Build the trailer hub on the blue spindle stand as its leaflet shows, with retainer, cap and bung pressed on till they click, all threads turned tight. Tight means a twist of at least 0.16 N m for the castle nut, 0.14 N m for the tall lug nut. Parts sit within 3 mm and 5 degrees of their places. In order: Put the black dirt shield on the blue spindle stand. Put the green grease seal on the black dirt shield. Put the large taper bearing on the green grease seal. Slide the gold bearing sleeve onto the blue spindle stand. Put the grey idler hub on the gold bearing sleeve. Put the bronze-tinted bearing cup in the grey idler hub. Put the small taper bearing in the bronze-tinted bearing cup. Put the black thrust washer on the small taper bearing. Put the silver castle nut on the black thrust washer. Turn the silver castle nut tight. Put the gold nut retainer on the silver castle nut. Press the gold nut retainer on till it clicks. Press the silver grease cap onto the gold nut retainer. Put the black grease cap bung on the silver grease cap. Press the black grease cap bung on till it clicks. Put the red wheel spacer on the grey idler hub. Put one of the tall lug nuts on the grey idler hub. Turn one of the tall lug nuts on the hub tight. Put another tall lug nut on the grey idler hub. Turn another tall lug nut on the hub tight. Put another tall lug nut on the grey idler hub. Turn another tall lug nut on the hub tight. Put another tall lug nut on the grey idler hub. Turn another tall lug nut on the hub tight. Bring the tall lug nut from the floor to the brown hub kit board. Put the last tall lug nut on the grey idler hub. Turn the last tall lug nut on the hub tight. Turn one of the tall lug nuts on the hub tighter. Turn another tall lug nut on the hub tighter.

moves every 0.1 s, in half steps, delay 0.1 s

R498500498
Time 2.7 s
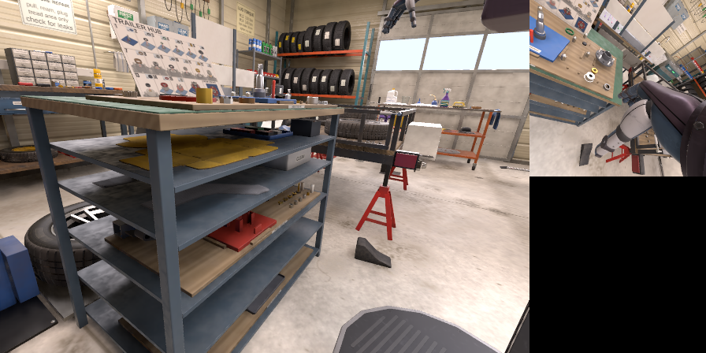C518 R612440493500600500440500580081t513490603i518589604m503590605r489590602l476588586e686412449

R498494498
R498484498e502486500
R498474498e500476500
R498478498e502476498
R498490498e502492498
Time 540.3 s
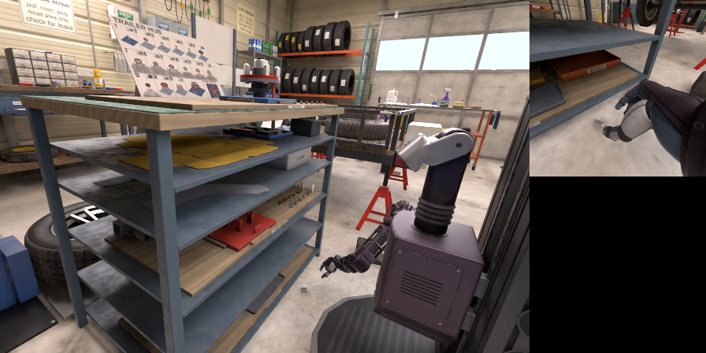C518 R575688486441581502503500600022t513515605i512563606m505537563r491534555l482533550e644605476

R500526500e504530501
hold
R500500500
hold
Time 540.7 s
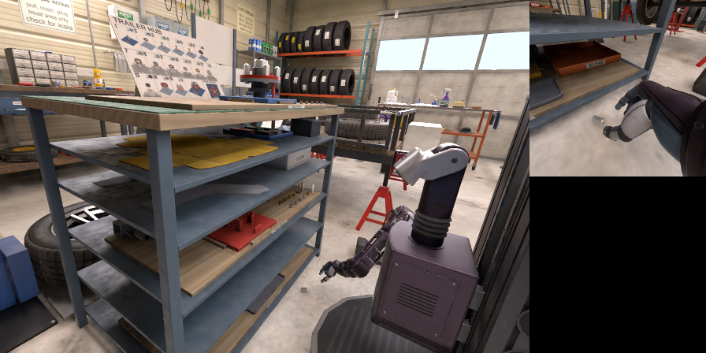C518 R575693486441581502503500600022t513515605i512563606m505537563r491534555l482533550e645611476

hold
hold
R490520510
R477540520
R469556528
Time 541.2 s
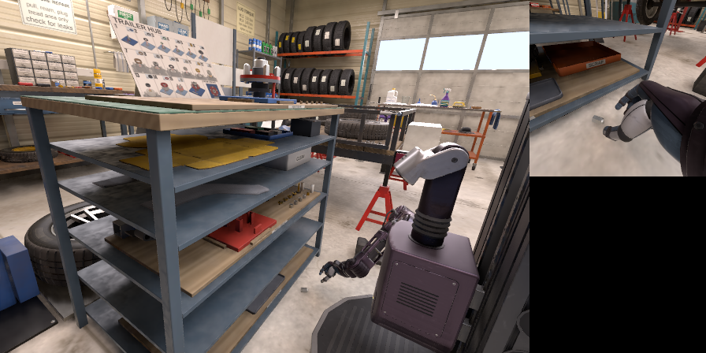C518 R575694486441581502503500600022t513515605i512563606m505537563r491534555l482533550e644612476

R467558528
R467560530500502500500e472558486
R467560530e478564479
R474556527e481560475
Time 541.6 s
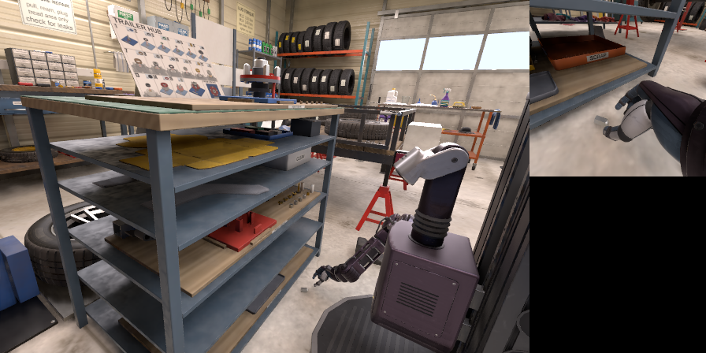C518 R568705492441581502503500600022t513515605i512563606m505537563r491534555l482533550e639622474

R476548524e482552478
R484530515
hold
hold
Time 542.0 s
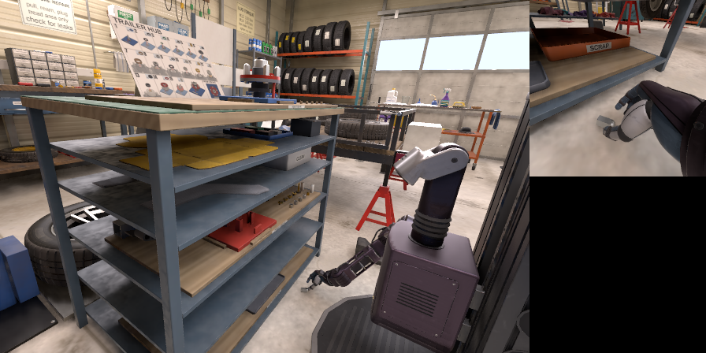C518 R564714496441581502504500600022t513515605i512563606m505537563r491534555l482533550e635632470

hold
hold
hold
R499500504
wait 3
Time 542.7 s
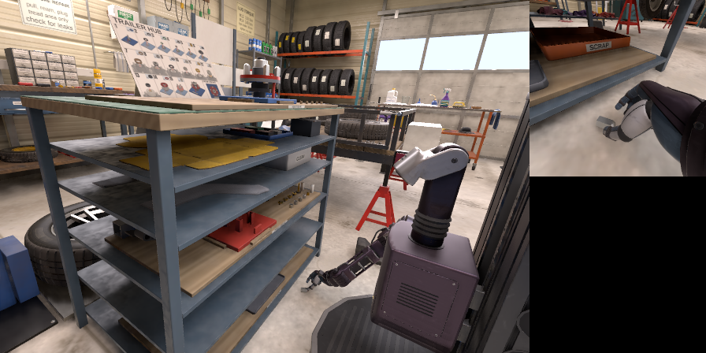C518 R564714497441581502504500600022t513515605i512563606m505537563r491534555l482533550e635632470

R496510499
R490520498
R488526499e490530481
R488526499e490532479
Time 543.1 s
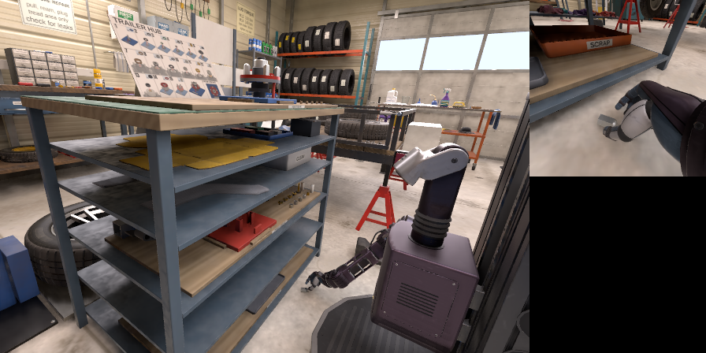C518 R562717497441581502504500600022t513515605i512563606m505537563r491534555l482533550e634633470

R488528499e491532477
R488526499e488528481
R494518501
hold
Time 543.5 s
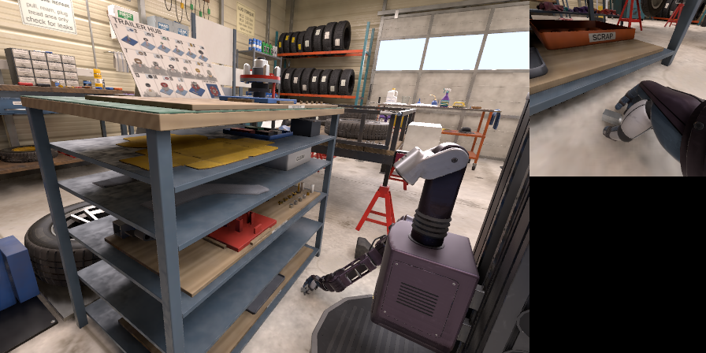C518 R560722497441581502504500600022t513515605i512563606m505537563r491534555l482533550e632639466

Rt499500500
Rt499505500i500495500
hold
R498502498i500494500
R498502498t499505500i500493500
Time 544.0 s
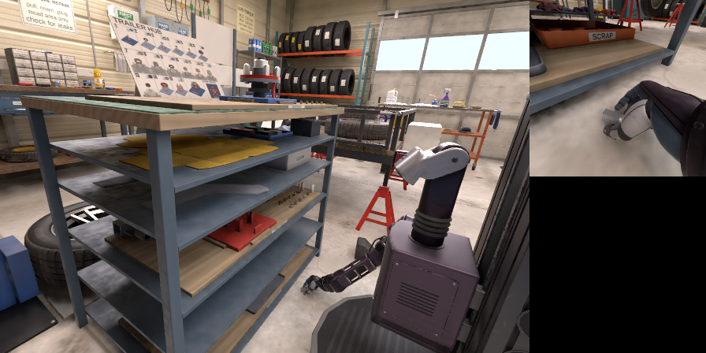C518 R560722497441581502504500600019t513518605i513562606m505537563r491534555l482533550e632640465

Rt499505500i500493500
Rt499505500i500492500
Rt500506499i501491499
Rt500506500i501490499
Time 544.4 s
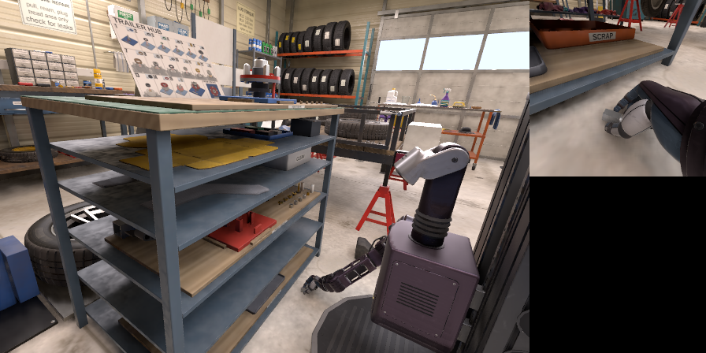C518 R560722497441581503504500600012t513522605i513557607m505537563r491534555l482533550e632640465

Rt500503500i501493499
Rt500509497i501488496m500500499l500500499
Rt501517493i503481492m500500497r500500498l500500498
Rt502524490i504475488
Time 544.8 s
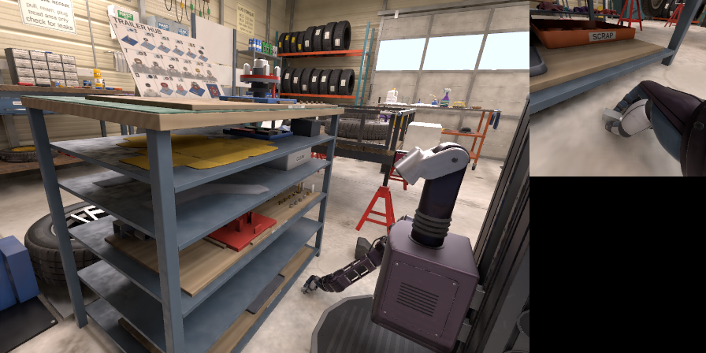C518 R560722497441581502504500600008t513524605i513551606m505537562r491534555l482533550e632640465

Ri504482491m500500497r500500497l501500498
Rt500510497i500495498m500500498l501500498
Rm500500498r500500498
Rm500500498r500500498l500500498
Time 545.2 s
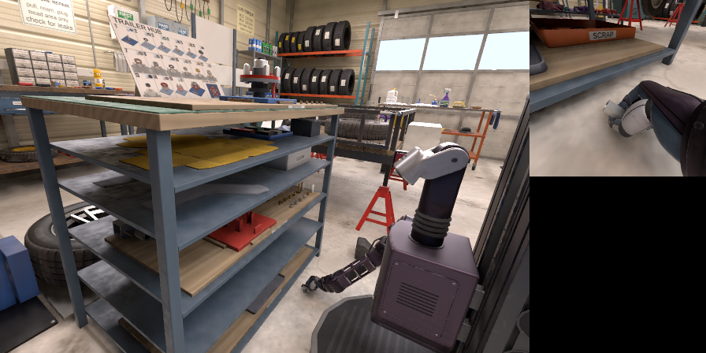C518 R560722497441581502504500600000t514532602i514542603m505537558r492534552l483533547e631640465

Rt501510497i501492498m500500498r500500498l500500498
Ri501491497m500500498r500500498
Rt501504499i501495498m500500499r500500499
Rt500499500i500500499m500500501r500500501l500500501
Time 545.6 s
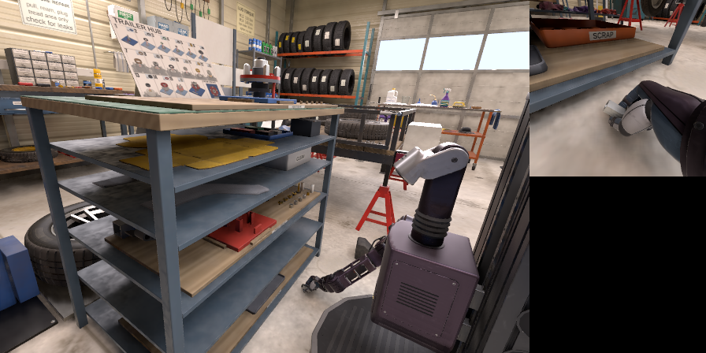C518 R560722497441581502504500600000t513533602i514543604m505538555r492533550l482533545e631640465

Rt500498500i500502500
Rt500496500i500504500
Rt500488501i499513501m500500502r500500501l500500501
Rt500482502i499520501r500500502l500500501
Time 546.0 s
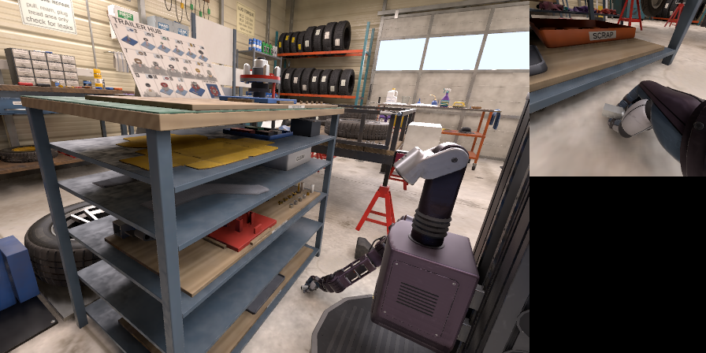C518 R560722497441581502504500600001t513529602i514547604m505538556r492533551l482533546e631640465

Rt500483501i499515501m500500502l501499502
Rt499485501m500500502r500500502
Rt499490500m500499504l500500501
Rt499493500r500500502l500500501
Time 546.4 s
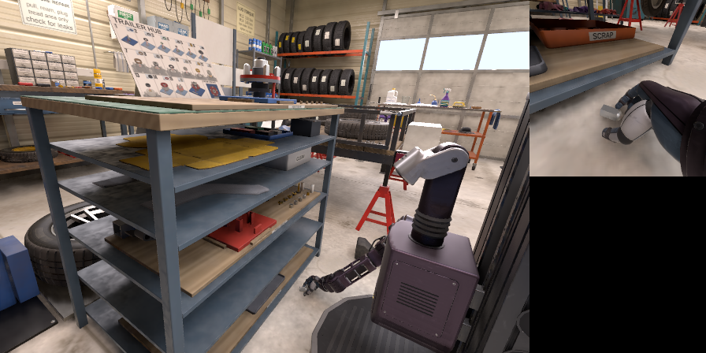C518 R560722497441581502504500600027t513511604i513564605m505537559r492533553l482532548e631640465

Rt499496500
Rt499502500r500501502l500501502
Rt500512499i501492499r500501500l500501500
Rt501522497i502483497m500500497r500500498l500501498
Rt501527494i502478494l501500498
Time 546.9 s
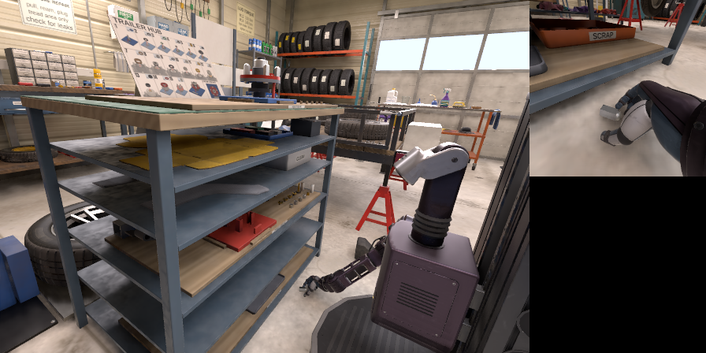C518 R560722497441581502504500600027t513510604i513562605m505536562r492534555l482533550e631640465

Rt499497501i499509501m500500501r500500501l500500501
Rt499489502i498515502m500500502
Rt499487502i499516502
Rt498489502i499505501m500500501
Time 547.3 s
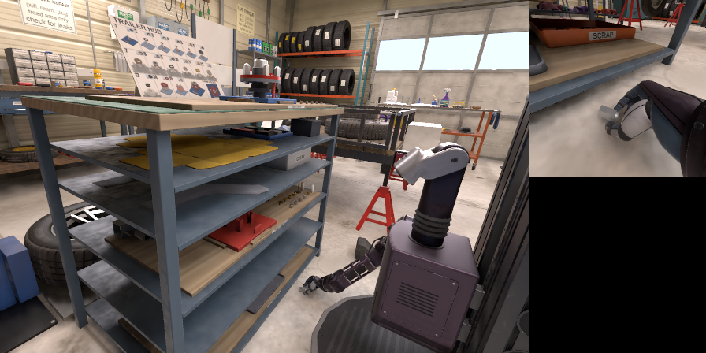C518 R560722497441581502504500600017t514520604i513561605m505536561r492534555l482533549e631640465

R500500500t498491501
R500496502498500500500i500499500
R497492503494500501500
R493488503488500499500t499498500i501499500e507492506
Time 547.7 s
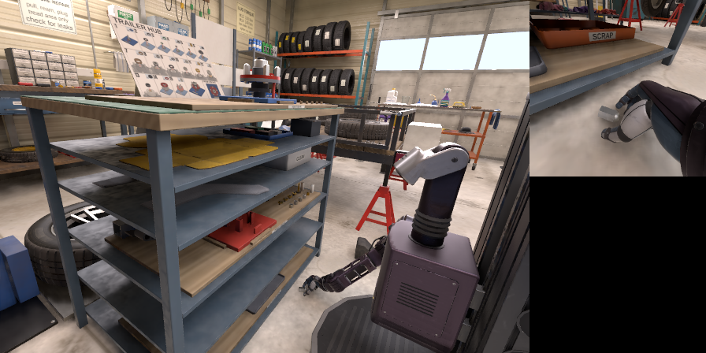C518 R560722497441581502504500600029t513510605i512567606m505536562r492534555l482533550e631640465

R491486502482498500500t501507499i501492499m500500499r500500499e509490506
R491488502477498501500t502518497i502483497m500500497r500500498l501500498e507488508
R491488502479498502500t501503499i500502500m500500501r499500500l501500500e500484510
R493492503487500501500t500498500i499508501m500500501r500500501
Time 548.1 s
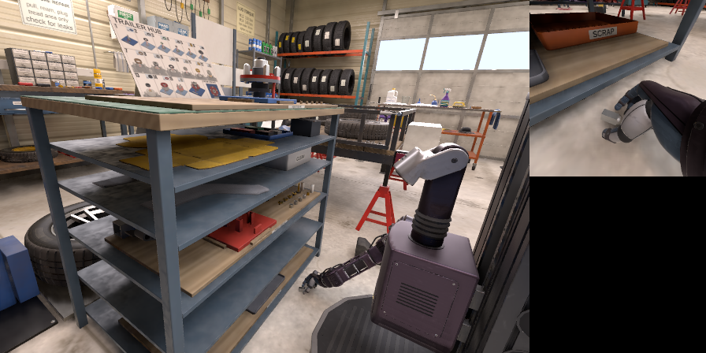C518 R559720497441580493503511599019t513515604i514558604m505536561r492534555l482533549e633638467

Rt499494501m500500502
R500498500
hold
Rt500503500i500499500
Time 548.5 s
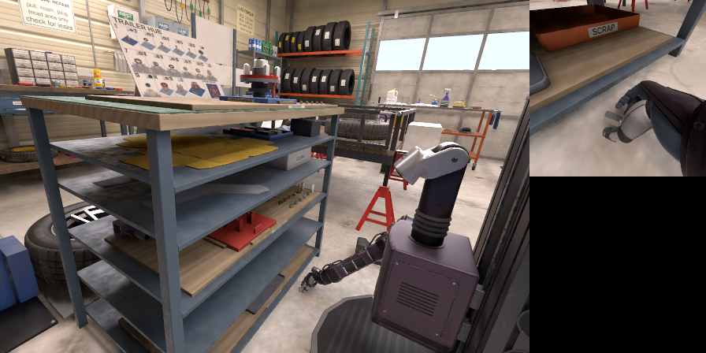C518 R558719497440579488503517599025t513513605i513565605m505536562r492534555l482533550e632636468

R500502500t500504500i500497500
R500508502498502498500t501510499i501491499m500500498r500500499l500500499
R500512502498504498500t500504500i500497500m500501500r499500500l500499500
R500512502t500510498i501491498m500500498r500500499l500500499
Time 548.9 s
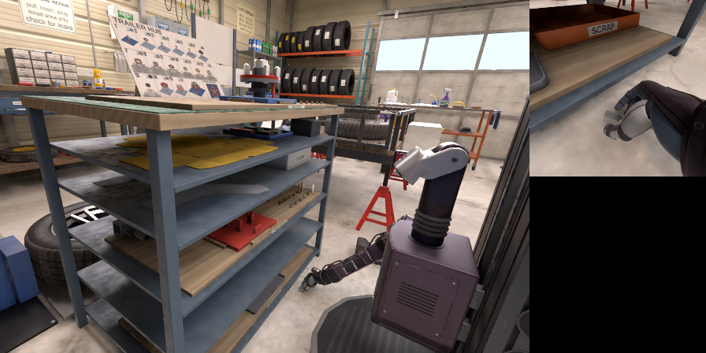C518 R558720497441580488504517598016t513519604i513560605m505536562r492534555l482533549e632637468

R498508500500504500500t499497500i499502500m500500501r500500501l500500501
R500504500
hold
Rt500500501i500501501
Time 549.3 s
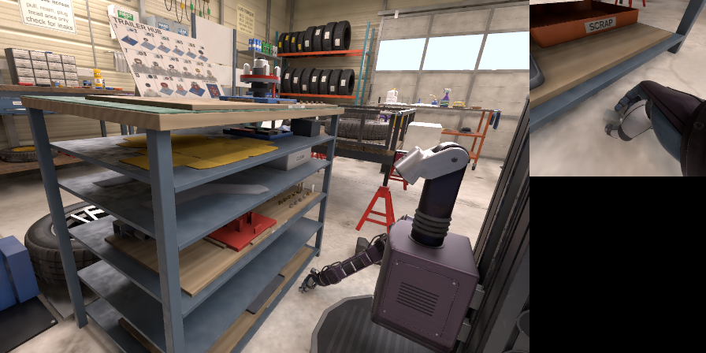C518 R558721498441580489506518598017t512519604i513560605m505536562r492534556l482533550e631638467

R500500500t500504500i500497500
Rt500505500i500496500
Rt500505500i500495500
Rt500504500
Rt500504500i500496500
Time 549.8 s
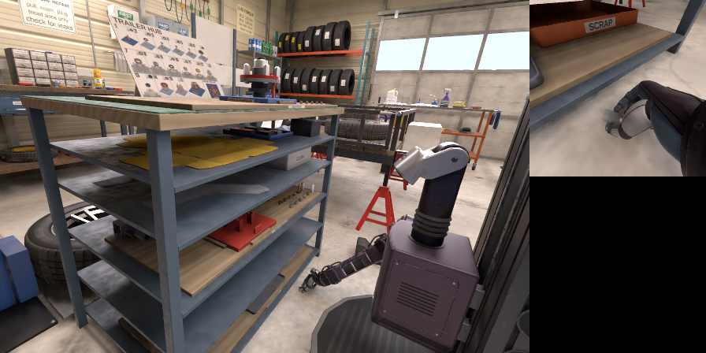C518 R558721498441580489506517598011t512523604i513557605m505536562r492534556l482533550e631638467

Rt500504500i500495500
Rt500503499i500496499r500500499
Rt501509497i501491497m500500498r500500498l500500498
Rt502514495i503486495m500500497r500500497
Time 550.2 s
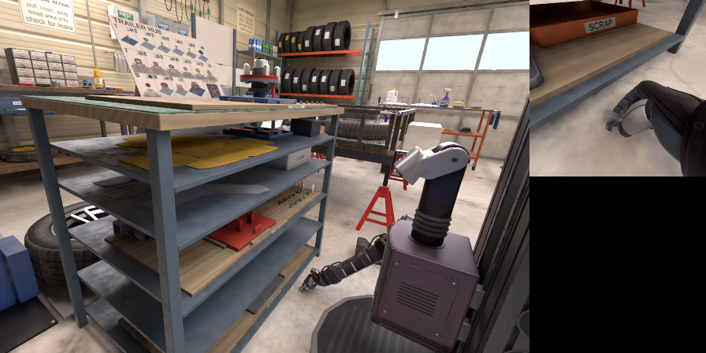C518 R558721498441580489506517598008t512525605i513555606m505536562r492534556l482533550e631638467

Rt501510497i501492497l501500498
Rt501507498i501495498m500500497r500500498l501501498
Rr500500498
Ri501494499m500500497r500500498l500500498
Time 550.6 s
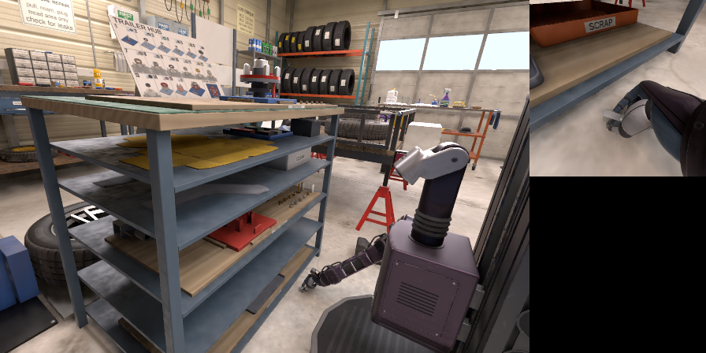C518 R558721498441580489506518598007t513526604i513554605m506537559r492534553l482533548e631638467

Rr500500498l500500498
hold
R500496500i501492498m500500498r500500498l500500498
R504488499t501507498m500500498r500501498
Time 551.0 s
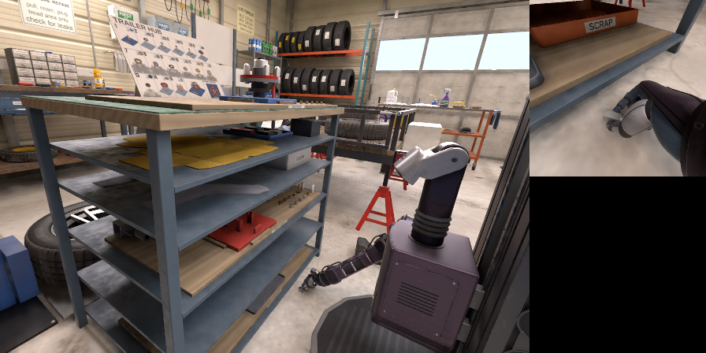C518 R558721498441580489506518598007t513526604i513554605m506537556r492534550l482534545e631638467

R510480494t501508498i501491498m500500498l500501498
R524476485m500501498r500501499
R536480477r500501499e544486495
R545482473
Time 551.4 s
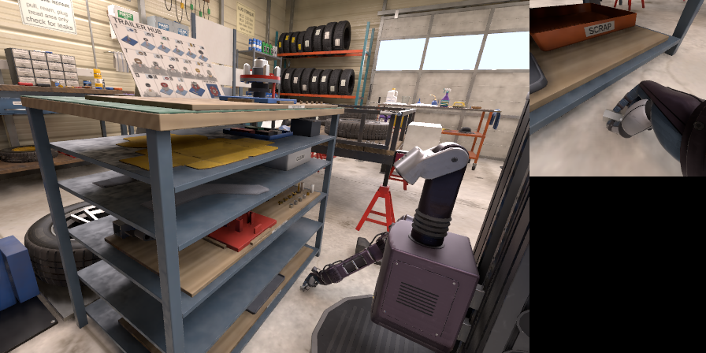C518 R560718496441580489506517598007t513526604i513554605m506537554r492535548l482534543e634636468

R542486474
R527490481t501510497i501491497r499501499
Rt501512496i501489496
Rt502514496i502487496
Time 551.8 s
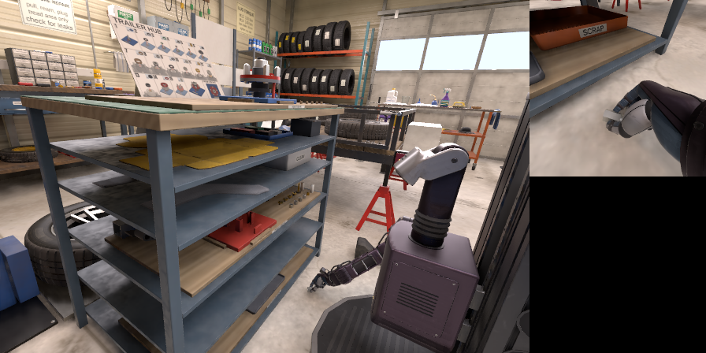C518 R567716492441580490506517598007t512526604i513553605m506538553r492535548l482535543e641633467

Rt502516495i502485495
Rt503518494i503483494
R505482497502498498500t503519493i504481493
R512456492503496497500t503520493i504480492
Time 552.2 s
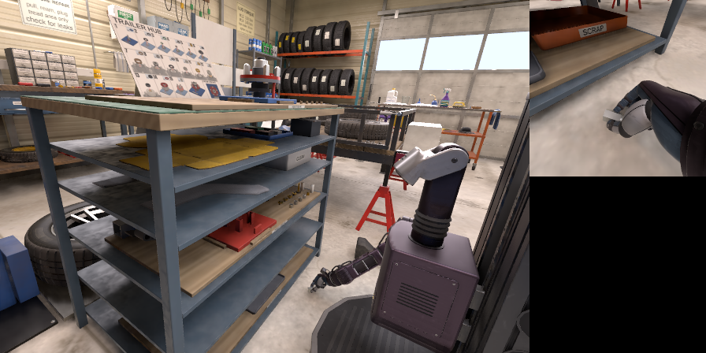C518 R567716492441580489506517598006t513527604i513553605m506538553r491536547l482535543e642633466

R519430488506492493500
R524414485508490491500
R526406483508490491500
R527404481508490491500t506519493
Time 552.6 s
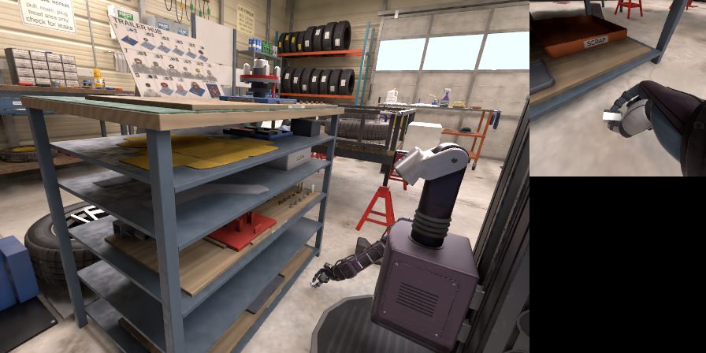C518 R570705490444582490503514599005t510527604i518552605m506538553r491536547l482535543e646623470

R522410484508490491500
R519422486508492493500t508520493
R512446490505494495500
R508474493
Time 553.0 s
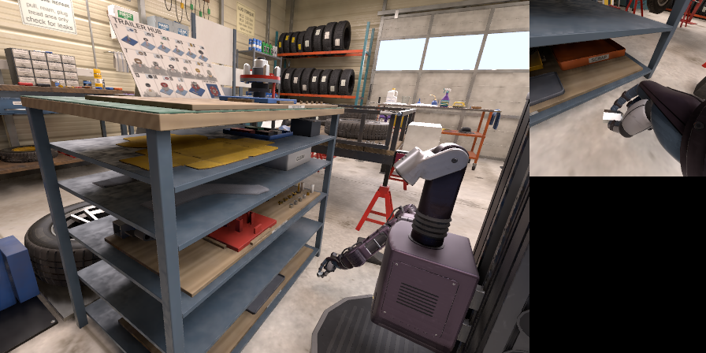C518 R575688487449586491497509600005t511527604i519552605m506538553r491536547l482535543e649607474

Rt508520492
hold
hold
hold
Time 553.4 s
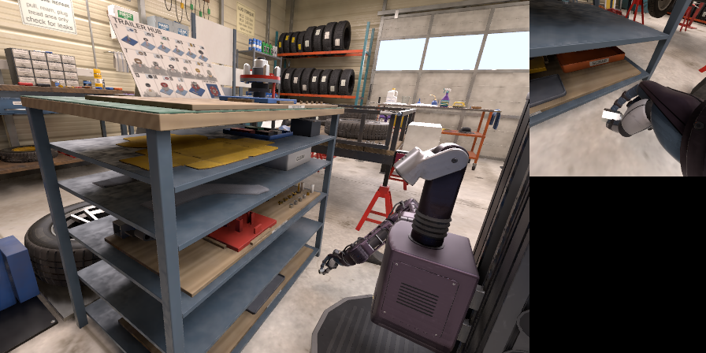C518 R576685486450586491496508600006t514527604i518552605m506538553r491536547l482535543e650603475

R500496500
R500488500e500490500
R500480500e500482500
R498474500e500474500
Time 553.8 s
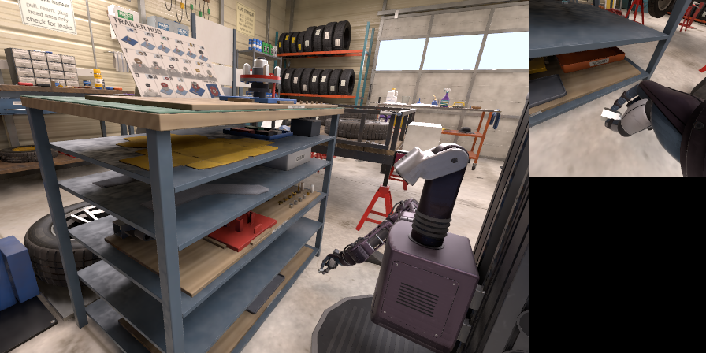C518 R576684486450586491496508600006t516526604i518552605m506538553r491536547l482535543e650602475

R498468500e500468500
R498460500e500460500
R500454500t505518493i498483493e500454500
R500446500t502511496i496489496m500500499e500448500
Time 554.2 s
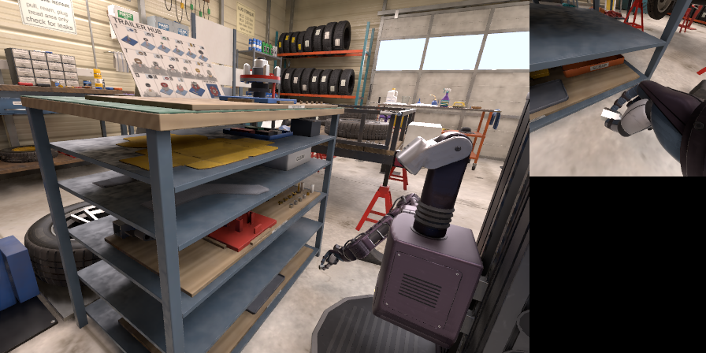C518 R576677486450586491496508600006t516526604i518552605m506538553r491536547l482535543e650594475

R500440500t500509497i496492497l500501500e502442500
R500440500i499493498e500440502
R500444500t498510497e500444502
R500452500e500454500
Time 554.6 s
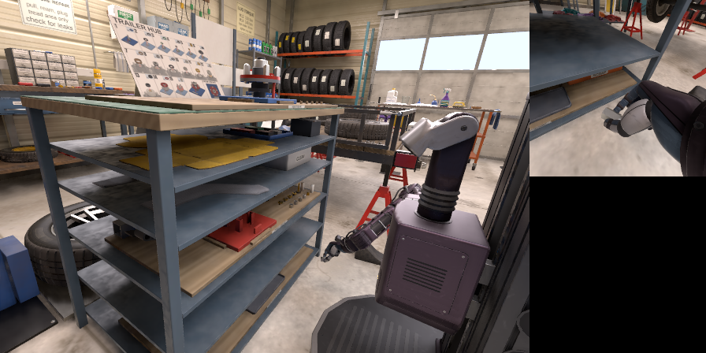C518 R576667486450586491496508600007t517526604i513553605m506538552r491536547l482535543e650586475

R500456498e500456500
R500454500e500454500
R498454502e500456500
R500456500t499509498e502458498
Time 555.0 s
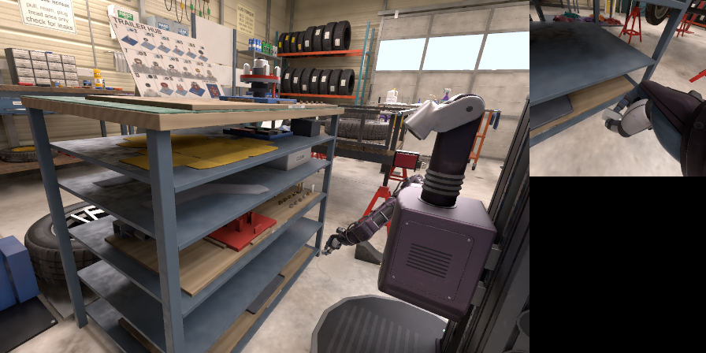C518 R576659486450586491496508600007t516526604i513554605m506538552r491536547l481536543e650577475

R500456498e500456500
R500456498e500456500
R498452500e500454500
R500454500e500454500
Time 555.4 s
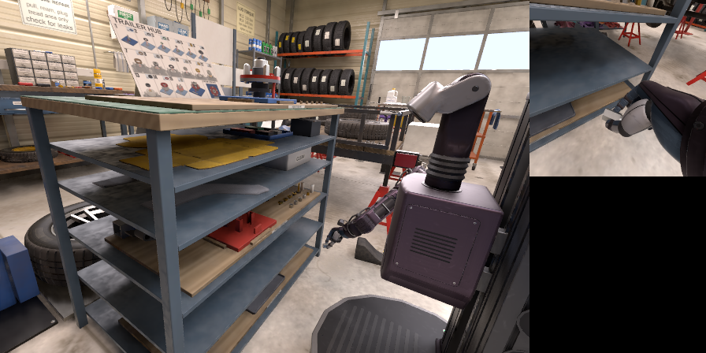C518 R576650486450586491496508600007t514526604i513554605m506538552r491536547l481536543e650568475

R500454500e500454500
R500454500e500454500
R498454500e500454500
R498450500e500452500
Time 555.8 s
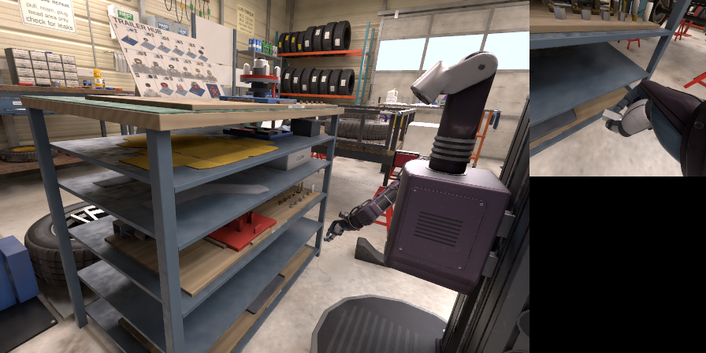C518 R576642486450586491496508600007t514526604i513554605m506538552r491536547l481536543e650560475

R500450500e500452500
R500456498e500456500
R500458500t499509497i501491497e500458500
R498456500e500456500
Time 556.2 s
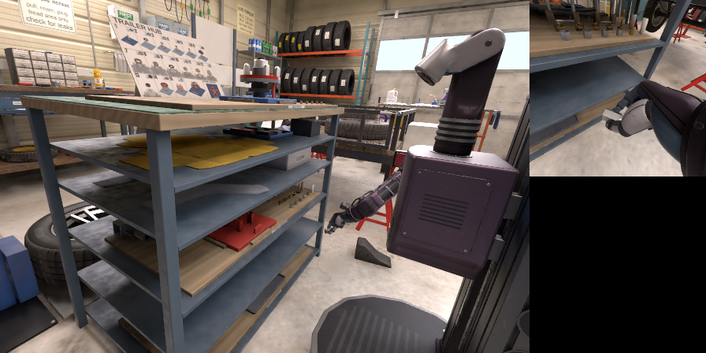C518 R576633486450586491496508600007t514526604i513554605m506538552r491536547l481536543e650551475

R500452500e500452500
R498450500e500450500
R500450498e500450500
R500452498e500452500
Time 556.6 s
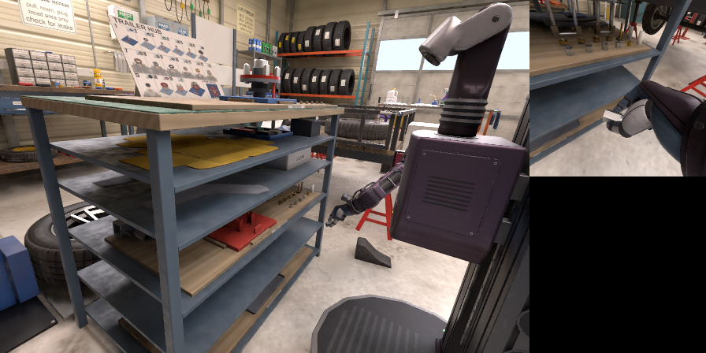C518 R576624486450586491496508600007t512526604i513553605m506538552r491536547l481536543e650542475

R500452500e500454500
R500456500e500456500
R498454500e500454500
R498452500e500452500
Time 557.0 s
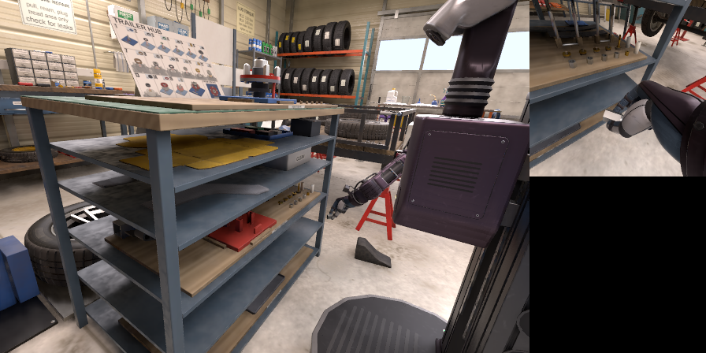C518 R576615486450586491496508600007t512526604i513553605m506538552r491536547l481536543e650533475

R500450498e500450500
R500450498e500450500
R498448500e500450500
R498450500e500452500
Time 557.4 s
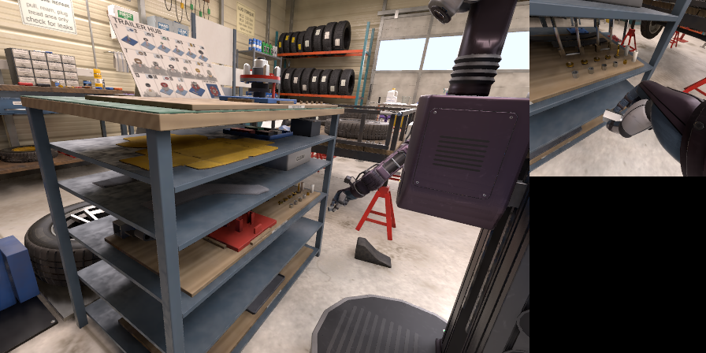C518 R576606486450586491496508600007t512526604i513553605m506538552r491536547l481536543e650524475

R498452500e500454500
R500456498e500456500
R500456500e500454500
R500454500e500452500
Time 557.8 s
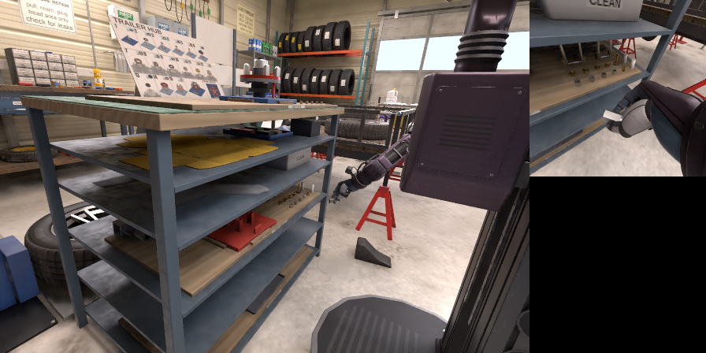C518 R576597486450586491496508600007t512526604i513553605m506538552r491536547l481536543e650516475

R498454500e500454500
R498458498e500458498
R498464498e500464498
R500472500
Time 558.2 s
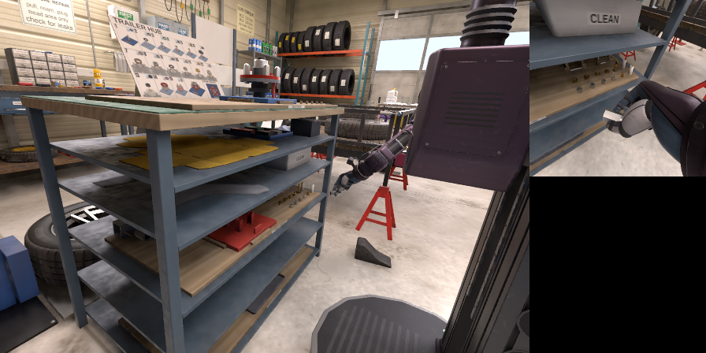C518 R576589486450586491496508600007t512526604i513553605m506538552r491536547l481536543e650507475

R500480500e500480500
R500488500
hold
hold
